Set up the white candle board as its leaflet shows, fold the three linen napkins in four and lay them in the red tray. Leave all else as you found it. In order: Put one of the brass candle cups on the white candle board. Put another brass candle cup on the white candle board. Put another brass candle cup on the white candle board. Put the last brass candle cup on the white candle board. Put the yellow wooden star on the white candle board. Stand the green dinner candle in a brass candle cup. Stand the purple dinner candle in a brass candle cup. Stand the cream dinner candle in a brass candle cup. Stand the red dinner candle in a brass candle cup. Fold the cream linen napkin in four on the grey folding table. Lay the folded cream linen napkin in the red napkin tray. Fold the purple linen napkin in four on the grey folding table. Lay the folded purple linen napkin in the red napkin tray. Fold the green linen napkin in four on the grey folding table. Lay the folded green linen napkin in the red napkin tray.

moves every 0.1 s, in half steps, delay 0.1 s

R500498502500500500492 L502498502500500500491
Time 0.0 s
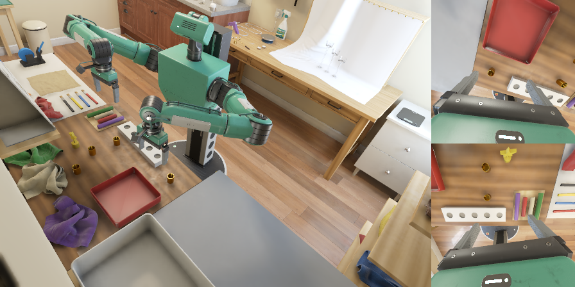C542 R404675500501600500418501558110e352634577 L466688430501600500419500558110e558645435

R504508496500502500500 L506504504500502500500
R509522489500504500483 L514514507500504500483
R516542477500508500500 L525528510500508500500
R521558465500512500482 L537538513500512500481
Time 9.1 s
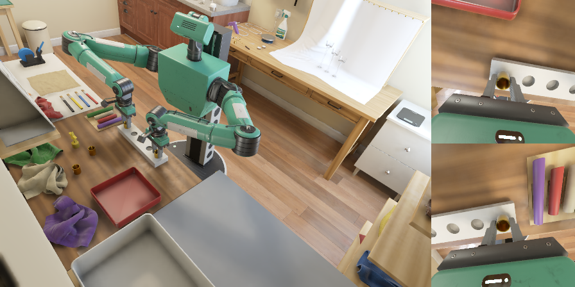C542 R419722509500600500430500571029e349650568 L465722465500600500430500571029e551656432

R500504502 L502506502
R500498502 L500492502
hold
hold
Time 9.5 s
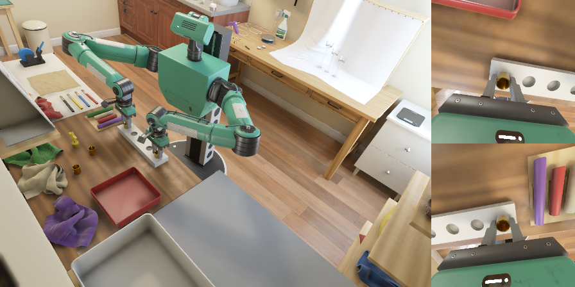C542 R419722509500600500430500571029e349651568 L465722465500600500430500571029e551656432

R502498502
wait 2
R500500502 L502500500
R500504502 L502506500
R500508502 L502510502
R500510502 L500510502
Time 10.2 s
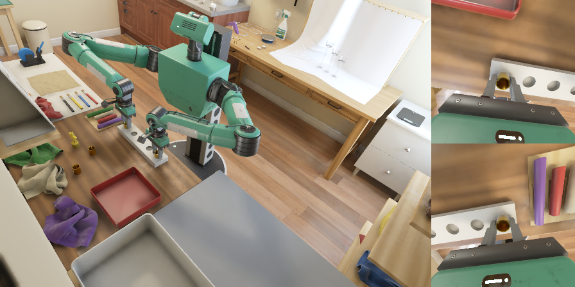C542 R419722509500600500430500571029e349651568 L465723465500600500430500571029e551656432

L500510502
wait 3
R502508502
hold
hold
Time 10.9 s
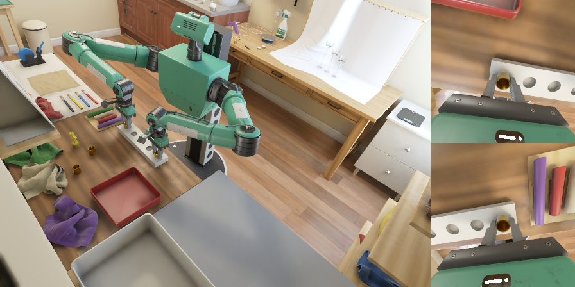C542 R419723509500600500430500571029e349651567 L465723465500600500430500571029e551657432

L500508502
hold
hold
R500504502 L500504502
R500502502500498500519 L500502502500500500519
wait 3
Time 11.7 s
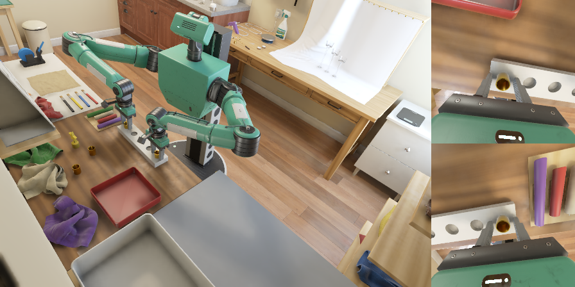C542 R419723509500600500429500571048e349651568 L465724465500600500430500571048e550657432

hold
hold
hold
R502482502 L502482502
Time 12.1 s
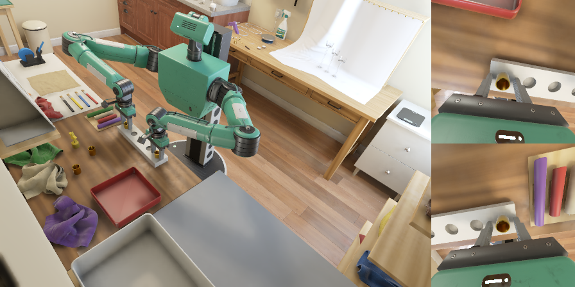C542 R419723509500600500429500571048e349651568 L465723465500600500430500571048e550657432

R502462500 L502464502
R500442498500502500500 L502446502
R495432492 L504432498
R480444466e508476499 L513428487
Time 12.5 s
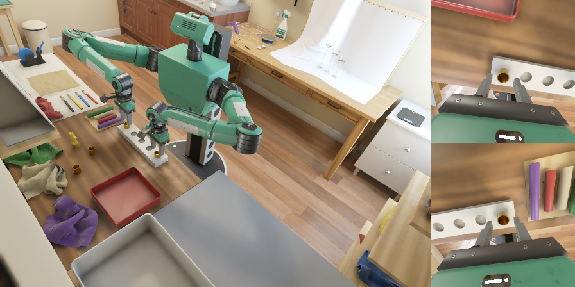C542 R419714508500600500430500571048e349648569 L465715465500600500430500571048e551654432

R466466443e509488487 L524434476
R457484431e508502479 L537450461
R455494428e508510473 L548464449
R455498426e510510469 L554474446
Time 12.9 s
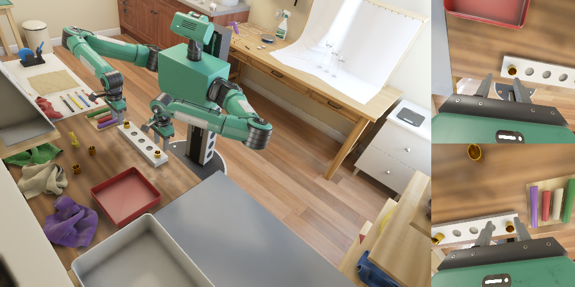C542 R411707495500600500430500571048e351644567 L471702458500600500430500571048e559649434

R455500426 L556476446
R453500428 L554476446
R453498428 L554476446e553508516
R453500426 L554476446e549504518
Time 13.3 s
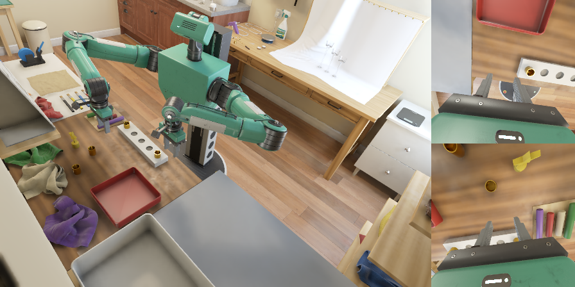C542 R400707479500600500430500571048e353647560 L483697446500600500430500571048e574651438

R457504431 L552478448e543506517
R468520447 L546480453
R478536468500500500500 L539482461
R489536487 L528486472
